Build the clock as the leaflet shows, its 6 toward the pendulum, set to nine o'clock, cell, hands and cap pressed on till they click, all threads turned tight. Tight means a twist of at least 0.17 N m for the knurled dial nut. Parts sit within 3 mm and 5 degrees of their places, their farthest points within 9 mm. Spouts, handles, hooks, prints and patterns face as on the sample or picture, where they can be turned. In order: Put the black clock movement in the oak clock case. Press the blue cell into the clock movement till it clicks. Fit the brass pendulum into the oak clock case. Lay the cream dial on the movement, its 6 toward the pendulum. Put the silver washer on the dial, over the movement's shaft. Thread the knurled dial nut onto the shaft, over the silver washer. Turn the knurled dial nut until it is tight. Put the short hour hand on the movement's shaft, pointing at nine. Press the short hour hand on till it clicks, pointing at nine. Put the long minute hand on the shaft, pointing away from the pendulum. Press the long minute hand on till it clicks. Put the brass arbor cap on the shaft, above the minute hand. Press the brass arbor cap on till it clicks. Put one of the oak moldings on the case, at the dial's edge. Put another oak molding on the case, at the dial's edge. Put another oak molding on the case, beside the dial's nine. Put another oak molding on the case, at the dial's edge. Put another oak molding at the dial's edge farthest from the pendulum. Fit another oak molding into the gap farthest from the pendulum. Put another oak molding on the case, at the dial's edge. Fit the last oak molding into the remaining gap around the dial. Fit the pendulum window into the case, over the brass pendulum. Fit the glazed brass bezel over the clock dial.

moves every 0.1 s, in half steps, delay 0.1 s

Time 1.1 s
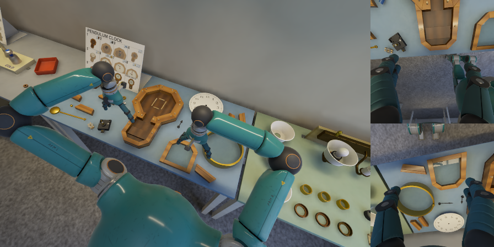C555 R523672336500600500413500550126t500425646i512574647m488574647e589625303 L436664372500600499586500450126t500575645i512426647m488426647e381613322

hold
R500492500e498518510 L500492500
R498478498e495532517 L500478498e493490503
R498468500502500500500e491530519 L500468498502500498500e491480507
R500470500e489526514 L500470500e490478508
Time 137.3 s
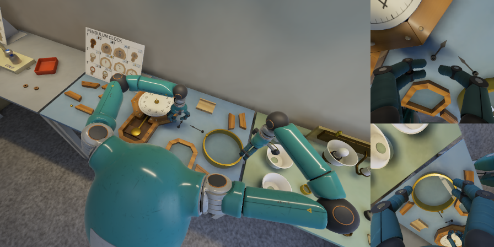C555 R589677336500600500418500442080t500451645i512548646m488548646e611624265 L505711398500600500598500519021t500520630i512482631m488482631e432654410

L500522500
hold
hold
hold
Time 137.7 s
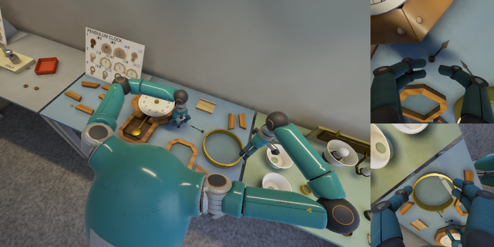C555 R589676336500600500418500442080t500451645i512548646m488548646e611624265 L506716397500600500597500524021t500520630i512481631m488482631e433657410

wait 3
L498500502
hold
L500500500
hold
L500502500
L500514500500498500500
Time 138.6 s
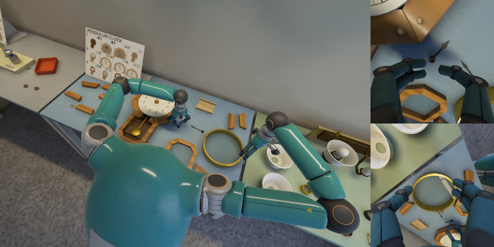C555 R589676336500600500418500442080t500451645i512548646m488548646e611624265 L506716397500600500597500524021t500520630i512481631m488482631e433657410

L500526500500496500500
L500532500
L500530500500498500500
L500524500
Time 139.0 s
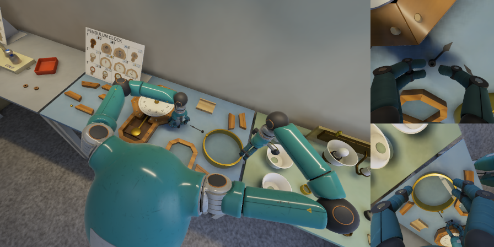C555 R589677336500600500418500442080t500451645i512548646m488548646e611624265 L506723397500600500597500526021t500520630i512481631m488482631e433661410

L500522500
L500520500
L500518500
L500510500
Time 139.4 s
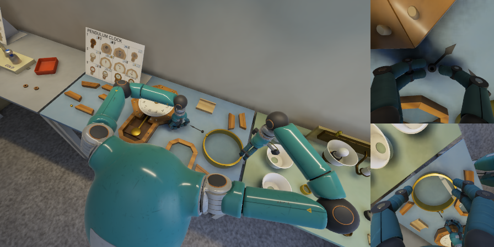C555 R589676336500600500418500442080t500451645i512548646m488548646e611624265 L506727397500600500597500526021t500520630i512481631m488482631e433663409

hold
Lt500496500i500504500m500504500
Lt500495500i500505500m500505500
Li500505500
Lt500497500i500505500m500504500
